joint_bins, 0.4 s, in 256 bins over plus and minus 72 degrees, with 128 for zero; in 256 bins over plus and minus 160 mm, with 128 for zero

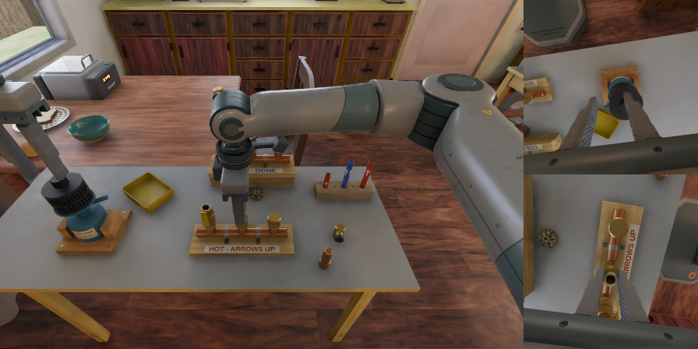R joints 92 11 -93 104 91 -87 3, 515 51 107, 0 0 -100, -100 0 0, 24. L joints 109 68 -90 114 -76 103 -133, 497 410 258, 0 0 -100, 0 100 0, 45. Torso joints 619. Base. Head 0 43. Camera 139 2 589, 73 0 -69, 0 -100 0

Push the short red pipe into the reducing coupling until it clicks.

127 128 128 128 128 128 128 76 128 128 128 128 128 128 128 90 128 128 128 128 128 128
